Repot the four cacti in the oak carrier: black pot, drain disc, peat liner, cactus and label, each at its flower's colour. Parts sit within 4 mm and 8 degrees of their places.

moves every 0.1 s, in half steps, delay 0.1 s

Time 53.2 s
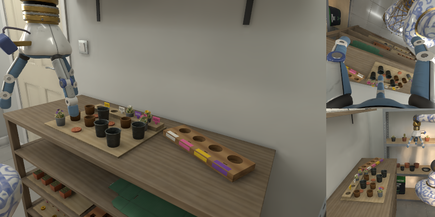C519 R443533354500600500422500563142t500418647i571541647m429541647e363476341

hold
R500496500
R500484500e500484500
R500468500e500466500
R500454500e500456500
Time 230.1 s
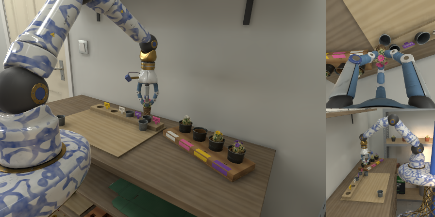C519 R488568470500600500497500600017t500486647i515509647m485510647e438468417

R591472463500486500500
R594482461498482500500t500506498e546516498
R596490460498482500500e551522501
R598496460500482500500e557524498
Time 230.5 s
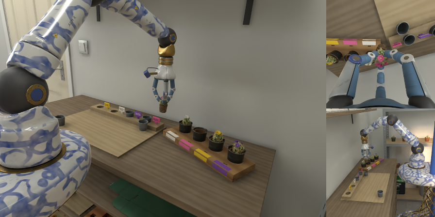C519 R508563462500600500486500599017t500486647i515509646m485509647e448471416

R600500458500480500500t500505498i496498498m506495497
R598500458500480500500
R596502460500484498500
R594506461502486498500
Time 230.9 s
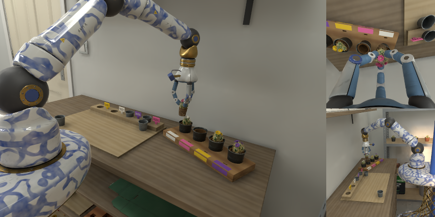C519 R529563453499600500472500596017t500486647i515509646m484510647e461478414

R579518467502490500500
R561530477500492500500
R534532488i495497498m507494497
R513528494i496498498m506495497
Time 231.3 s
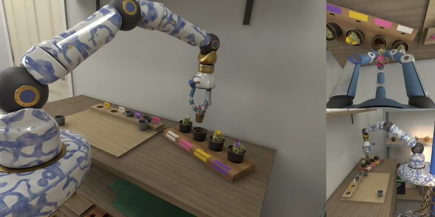C519 R542569448499600500467500594017t500486647i515509646m484510647e472486413

R504516497
hold
R500502500
hold
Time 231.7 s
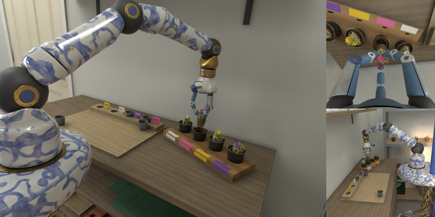C519 R543571447500600500467500594017t500486647i515509646m484510647e472487413

hold
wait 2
R497514496
R495532493
R495550495
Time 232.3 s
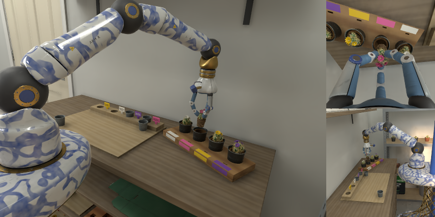C519 R542573447500600500467500594017t500486647i515509646m484510647e472487413

R498556498
R500548500
R500534500t500503499i497498499m505496498
R500518498t500501499i499499499m502499499
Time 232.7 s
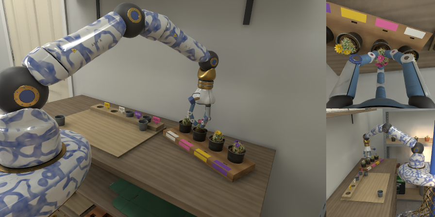C519 R542584447500600500467500594017t500486647i515509646m484510647e474491414

Rt500499500i501500500m499500500
Rt500499500i501501500m499501500
Rt500498500i502501500m498501500
Rt500498500i502502500m498501500
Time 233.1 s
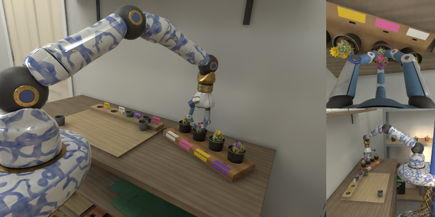C519 R542585446500600500467500594020t500485648i516509647m483511648e474491414

Rt500493500i505503500m495502500
Rt500490499i508505500m493503499
Rm496502499
Ri503502500
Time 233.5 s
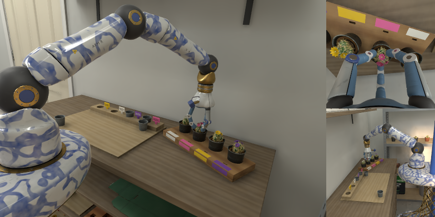C519 R542585446500600500467500594033t500477647i522513647m478513647e474491414

Ri499499500
Ri498499500
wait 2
R500484500
R496468503t500503500i498499500m503498500e488488502
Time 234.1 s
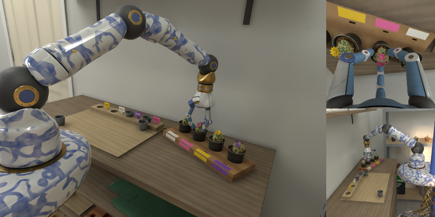C519 R542585446500600500467500594036t500474646i522513647m478513647e474491414

R484456511500504500500t500505500i496497500m504497500
R467454522500512500500m504497500
R451462535500522500500t500505500i496497500m505497500
R439474544500530500500t500505500i496498500m505498500
